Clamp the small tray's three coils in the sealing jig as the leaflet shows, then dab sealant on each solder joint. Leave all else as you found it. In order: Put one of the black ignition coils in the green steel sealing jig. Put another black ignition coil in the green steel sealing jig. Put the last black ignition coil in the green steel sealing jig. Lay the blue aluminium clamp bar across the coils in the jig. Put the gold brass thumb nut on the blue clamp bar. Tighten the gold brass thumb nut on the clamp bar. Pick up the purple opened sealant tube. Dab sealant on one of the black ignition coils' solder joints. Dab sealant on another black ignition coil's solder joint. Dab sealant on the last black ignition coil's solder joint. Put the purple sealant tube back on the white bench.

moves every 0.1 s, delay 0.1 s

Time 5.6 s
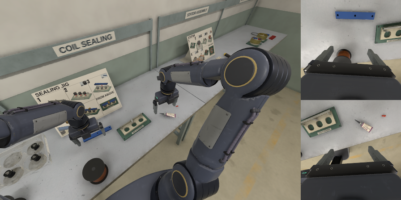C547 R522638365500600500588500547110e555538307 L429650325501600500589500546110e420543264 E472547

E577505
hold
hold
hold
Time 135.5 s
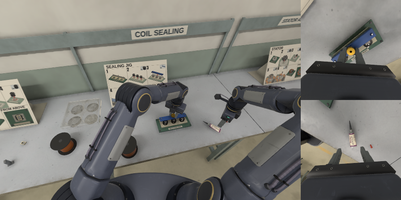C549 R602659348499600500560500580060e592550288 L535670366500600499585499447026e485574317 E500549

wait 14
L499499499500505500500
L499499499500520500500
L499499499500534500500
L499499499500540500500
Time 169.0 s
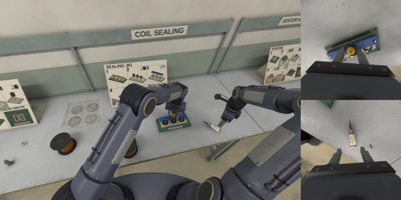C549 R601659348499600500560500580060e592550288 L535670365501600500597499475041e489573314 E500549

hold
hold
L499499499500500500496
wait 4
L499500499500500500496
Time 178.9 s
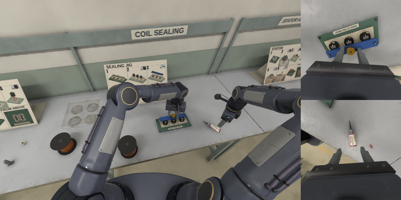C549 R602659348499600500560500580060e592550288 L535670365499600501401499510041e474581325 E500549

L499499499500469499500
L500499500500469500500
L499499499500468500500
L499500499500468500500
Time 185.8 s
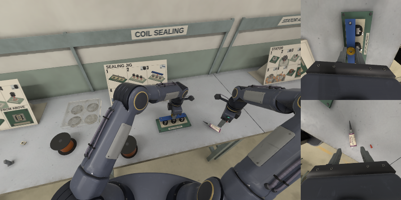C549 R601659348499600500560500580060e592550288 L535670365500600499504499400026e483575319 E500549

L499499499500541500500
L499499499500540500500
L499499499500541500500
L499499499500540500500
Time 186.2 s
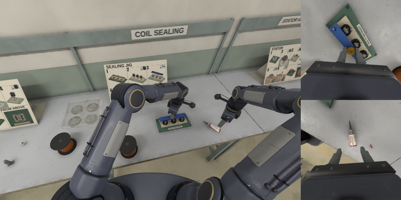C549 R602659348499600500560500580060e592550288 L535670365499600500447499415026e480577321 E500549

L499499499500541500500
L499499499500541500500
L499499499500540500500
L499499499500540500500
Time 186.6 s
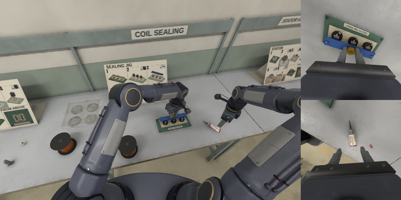C549 R602659348499600500560500580060e592550288 L535670365499600500408499461026e477579323 E500549

L499499499500540500500
L499499499500541500500
L499499499500542500500
L499499499500541500500
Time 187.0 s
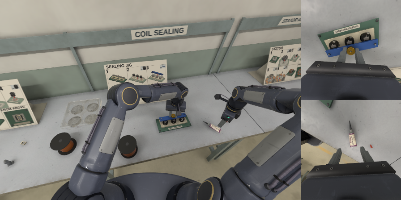C549 R602659348499600500560500580060e592550288 L535670365499600501401499511026e474581325 E500549

L499499499500535500500
L499499499500521500500
L499499499500507500500
hold
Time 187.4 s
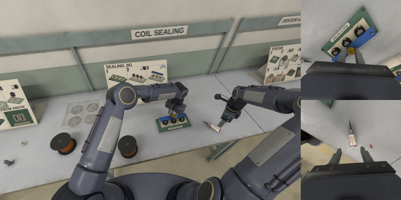C549 R602659348499600500560500580060e592550288 L535670365500600501417499556026e473582326 E500549

hold
L499499499500500500515
hold
hold
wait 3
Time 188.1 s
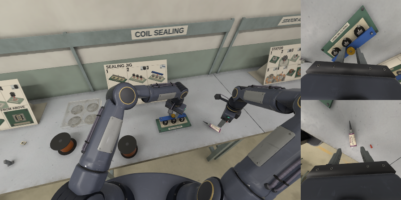C549 R602659348499600500560500580060e592550288 L535670365500600501417499557040e473582326 E500549

hold
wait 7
L499499499500496500500
L499499499500485500500
L499499499500474500500
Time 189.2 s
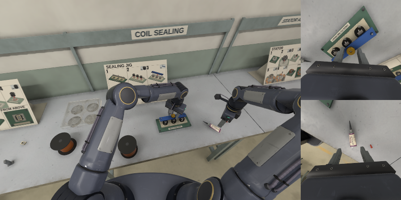C549 R602659348499600500560500580060e592550288 L535670365500600501415499553041e473582326 E500549

L499499499500469500500
L499499499501468500500
L499499500501468500500
L499499499500469500500
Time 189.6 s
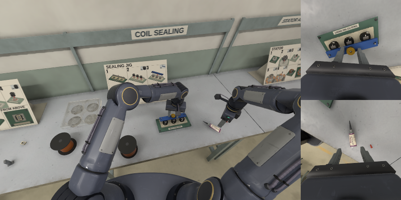C549 R602659348499600500560500580060e592550288 L535670365499600501401499510041e475581325 E500549

L500499499500469499500
L499499499500468499500
L499499499500468500500
L499499499500468500500
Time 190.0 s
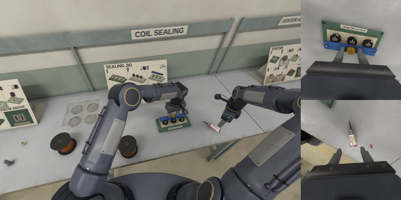C549 R602659348499600500560500580060e592550288 L535670365499600500407500464041e476579324 E500549

L499499499500469500500
L499499499500469500500
L499499499500469500500
L499499498500469500500
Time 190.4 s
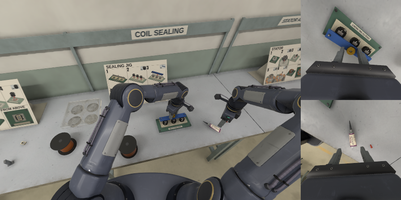C549 R602659348499600500560500580060e592550288 L535670365499600500433499426041e479577322 E500549

L499499499500469500500
L499499499500469500500
L500499499500469500500
L500499499500469500500
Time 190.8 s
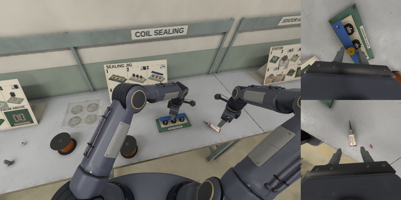C549 R602659348499600500560500580060e592550288 L535670365499600499473499404041e481576320 E500549

L499499500500469500500
L499499499500468500500
L499499499500468500500
L498499499500469500500
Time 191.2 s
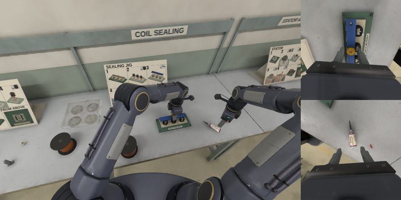C549 R602659348499600500560500580060e592550288 L535670365499600499519499402041e484575318 E500549

L498499499500469500500
L499499499500468500500
L499500499500468500500
L500500499501469500500
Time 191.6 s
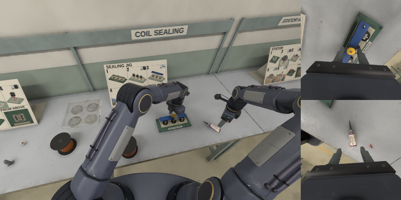C549 R602659348499600500560500580060e592550288 L535670366500600499561499421041e486574317 E500549

L500499498501472500500
L499499499500484499500
L498499499
L498499499500499500500
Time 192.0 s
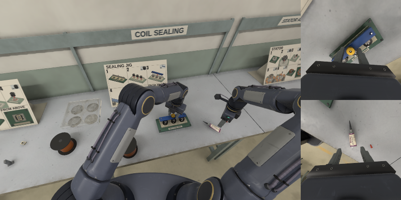C549 R601659348499600500560500580060e592550288 L535670366501600499582499443041e488573315 E500549

hold
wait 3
L500499499500501500496
hold
hold
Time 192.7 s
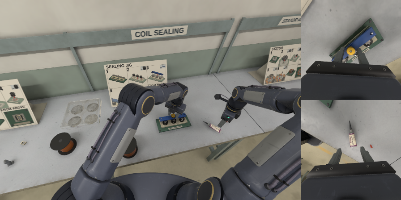C549 R602659348499600500560500580060e592550288 L535670366500600499583499444041e488573315 E500549

hold
hold
L499499500500500500496
hold
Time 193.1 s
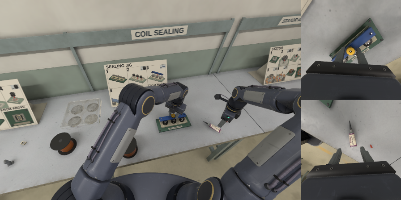C549 R602659348499600500560500580060e592550288 L535670366500600499582499443037e488574315 E500549

L499500499500500500496
hold
L499499499500500499496
hold
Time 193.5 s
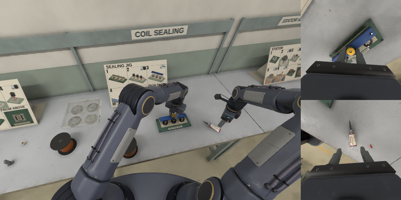C549 R602659348499600500560500580060e592550288 L535670366500600499582499443029e488574315 E500549

L499499499500500500496
hold
hold
hold
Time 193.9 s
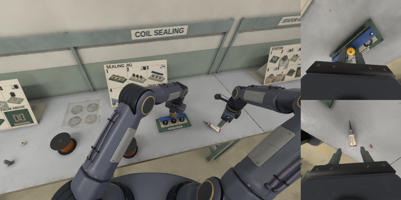C549 R602659348499600500560500580060e592550288 L535670366500600499582499443026e488574315 E500549

hold
L499499499501500500506
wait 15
L499499499500504500500
L499499499500519500500
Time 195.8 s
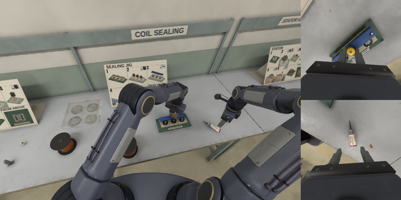C549 R602659348499600500560500580060e592550288 L535670366500600499582499443026e488573315 E500549

L499499499500534500500
L499499499500540500500
L499499499500541500500
L499499499500540500500
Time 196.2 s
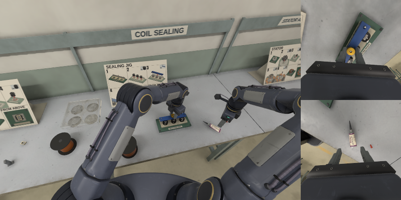C549 R602659348499600500560500580060e592550288 L535670366500600499553499415026e485574317 E500549

L499499499500540500500
L499499499500541500500
L499499499500541500500
L499499499500542500500
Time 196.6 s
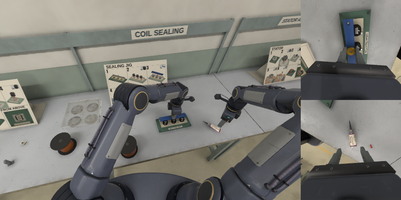C549 R602659348499600500560500580060e592550288 L535670365499600499504499400026e482576319 E500549

L499499499500541500500
L499499499500540500500
L499499499500540500500
L499499499500540500500
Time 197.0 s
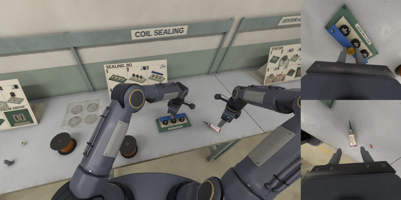C549 R602659348499600500560500580060e592550288 L535670365499600500440499420026e479577321 E500549

L499499499500540500500
L499499499500540500500
L499499499500541500500
L499499499500541500500
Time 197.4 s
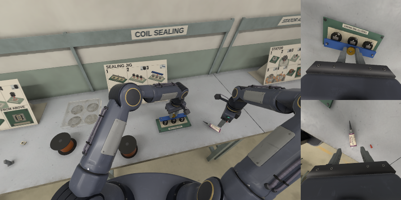C549 R602659348499600500560500580060e592550288 L535670365499600501406499467026e477579324 E500549

L499499499500541500500
L499499499500541500500
L499499499500540500500
L499499499500536500500
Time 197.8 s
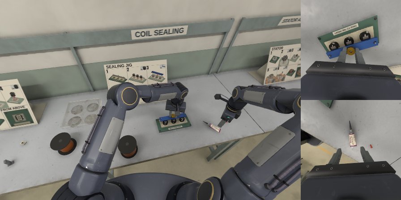C549 R602659348499600500560500580060e592550288 L535670365499600501404499526026e474581325 E500549

L499499499500521500500
hold
hold
L499499499500500500515
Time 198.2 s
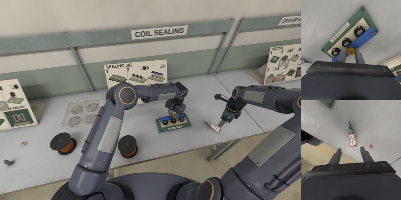C549 R602659348499600500560500580060e592550288 L535670365500600501418499557026e473582326 E500549

hold
hold
hold
hold
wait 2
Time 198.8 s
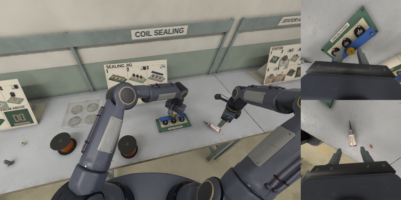C549 R602659348499600500560500580060e592550288 L535670365500600501418499557041e473582326 E500549

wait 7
L499499499500496500500
L499499499500485500500
L499499499500474500500
L500499499500469500500
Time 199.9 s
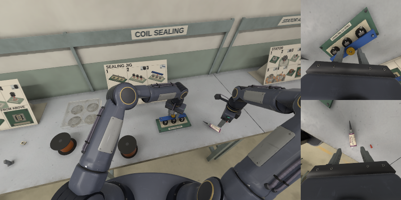C549 R602659348499600500560500580060e592550288 L535670365499600501410499544041e473582326 E500549

L499499499501469500500
L499499499501468500500
L499499499500469500500
L499499499500468499500
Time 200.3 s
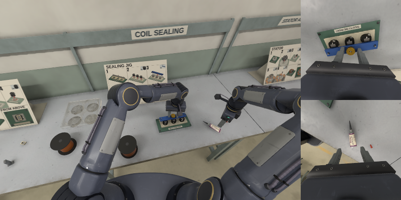C549 R602659348499600500560500580060e592550288 L535670365499600501400499498041e475580325 E500549

L499499500500469499500
L499499500500468500500
L499499499500468500500
L499499498500469500500
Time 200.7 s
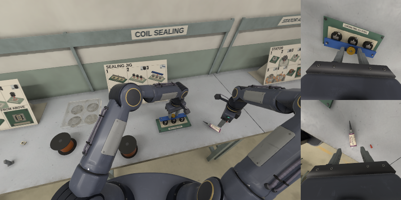C549 R602659348499600500560500580060e592550288 L535670365499600501409499459041e477579323 E500549

L499499498500468500500
L499499499500468500500
L499499499500469500500
L499499499500469500500
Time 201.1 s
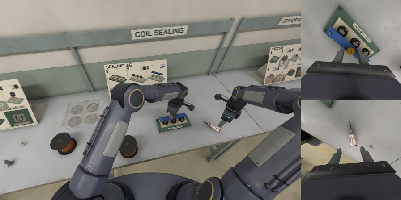C549 R602659348499600500560500580060e592550288 L535670365499600500442499419041e479577321 E500549

L499499499500469500500
L499499500500469500500
L499499499500468500500
L499499499500468500500
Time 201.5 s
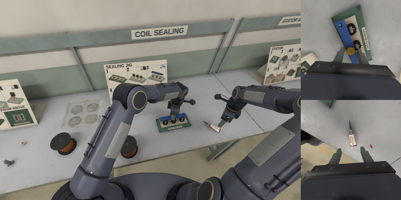C549 R602659348499600500560500580060e592550288 L535670366499600499484499401041e482576320 E500549

L499499499500469500500
L500499499500468500500
L499500499500469500500
L499499499500469500500
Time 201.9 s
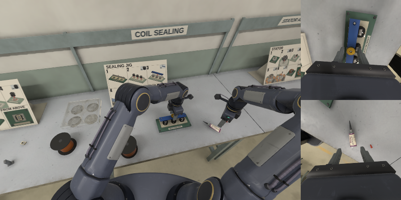C549 R602659348499600500560500580060e592550288 L535670366499600499530499405041e484575318 E500549

L499499498500469500500
L500499499501469500500
L499499499501468500500
L499499499500472499500
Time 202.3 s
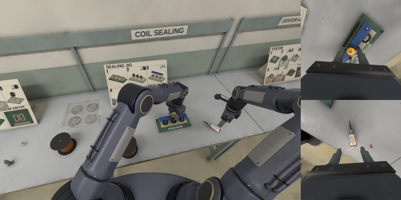C549 R602659348499600500560500580060e592550288 L535670366500600499565499424041e487574316 E500549

L499499499500484499500
hold
hold
hold
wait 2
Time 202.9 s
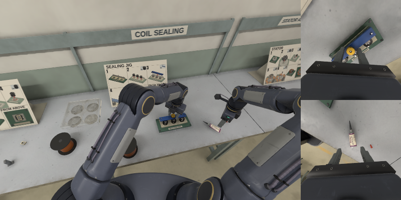C549 R601659348499600500560500580060e592550288 L535670366501600499582499443041e488573315 E500549

hold
L499499499500500500496
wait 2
L499499499500500500496
hold
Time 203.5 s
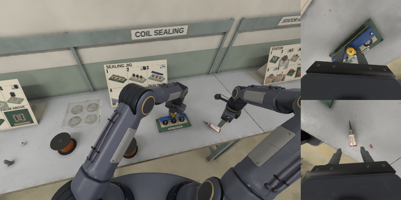C549 R602659348499600500560500580060e592550288 L535670366501600499582499443033e488573315 E500549

L499500499500500500496
hold
L499499499500500500496
hold
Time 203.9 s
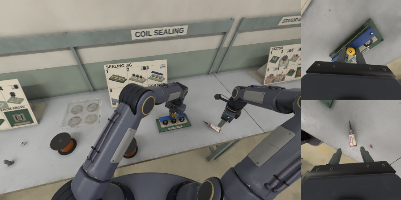C549 R601659348499600500560500580060e592550288 L535670366500600499582499443026e488574315 E500549

L499499499500500500496
hold
hold
hold
hold
hold
L499499499500500500506
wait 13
L499499499500505500500
L499499499500520500500
L499499499500534500500
